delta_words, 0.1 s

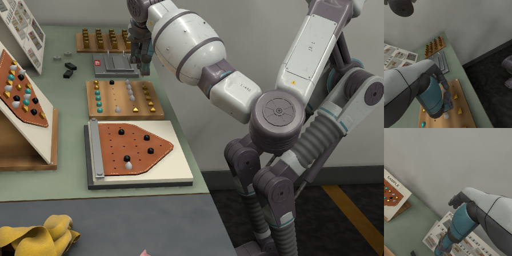R -387 157 1516, 0 100 0, -91 0 -41, 119, tips 21 -14 152, 30 130 154, 6 130 155. L -101 523 1469, 0 100 -5, 31 -5 -95, 0, tips 24 -43 133, 27 -71 135, 9 -54 81. Camera 1357, 3 42 91, 100 -8 0

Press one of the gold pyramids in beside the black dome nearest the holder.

R near 1 tipaway 0 L up 6 near 60 tipaway 0 open 1t501495497i500505497m500499498
